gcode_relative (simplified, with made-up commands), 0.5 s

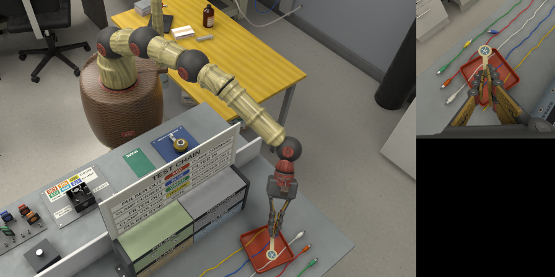R 852 442 104, 57 -23 -79, -36 -93 1, 5. Base. Camera 1333 59 1261, -61 17 -78, 23 97 4

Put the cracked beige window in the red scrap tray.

G91 G1 X-2.2 Y-0.9 Z-7.0 A0.0 B0.0 C0.0 S0.0
